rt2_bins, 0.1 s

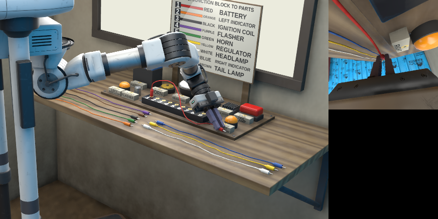R 808 -72 48, 8 -76 -65, 99 10 0, 11. Base. Camera -218 -1372 727, 49 80 -36, 86 -51 5

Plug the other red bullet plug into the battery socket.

0 129 140 140 137 128 120 255 128 128 128
